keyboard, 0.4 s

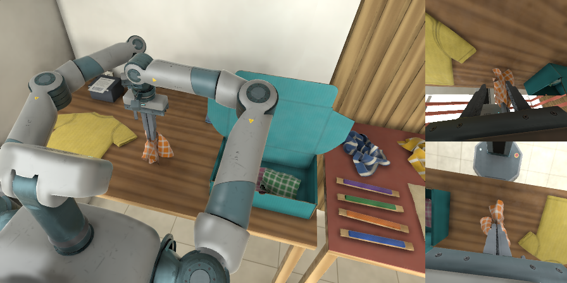R -187 678 708, 0 100 0, -97 0 24, 2. L -233 697 836, 16 74 -65, 98 -4 21, 56. Base. Camera 840, 2 70 71, 100 -3 0

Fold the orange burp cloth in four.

R> z3 L> d8 f19 s22 i1
